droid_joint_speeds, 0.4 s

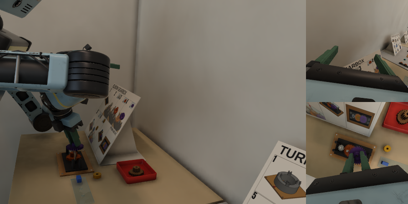R joints 118 18 -108 131 -124 70 -98, 359 8 99, 31 25 -92, 63 -78 0, 20. L joints 47 18 18 134 59 -75 158, 516 264 348, 84 -53 -6, -54 -82 -18, 110. Torso joints 415. Base. Camera 367 -894 428, 29 94 -19, 96 -28 7

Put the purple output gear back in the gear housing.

[-0.04, 0.01, -0.04, -0.02, -0.07, -0.02, 0.00, 0.87, 0.00, 0.00, 0.00, 0.00, 0.00, 0.00, 0.00, 0.00, 0.000, 0.000, 0.000, 0.000]
